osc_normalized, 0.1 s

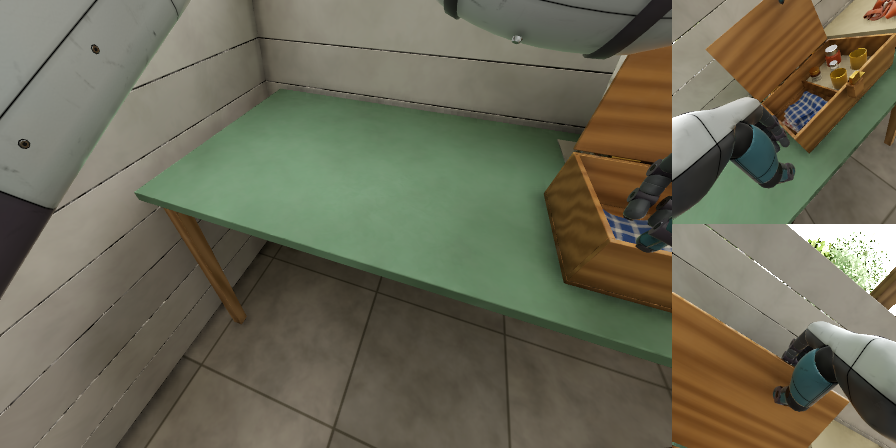R 942 -654 378, 32 -3 -95, 94 -6 33, 32, tips 22 33 153, 30 85 154, 6 85 154. L 569 -265 217, 0 0 -100, -93 38 0, 30, tips 21 -32 153, 30 -83 155, 6 -83 154. Base. Camera 252 24 441, 66 21 -72, 30 -95 0

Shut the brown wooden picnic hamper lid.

[-0.116, 0.010, 0.000, -0.003, -0.026, 0.011, 0.64, 0.008, 0.034, -0.013, 0.000, -0.022, -0.006, 0.000, -0.013, -0.005, 0.000, 0.000, 0.000, 0.000, 0.000, 0.000, 0.48, 0.000, 0.000, 0.000, 0.000, 0.000, 0.000, 0.000, 0.000, 0.000, 0.000, 0.000, 0.000]
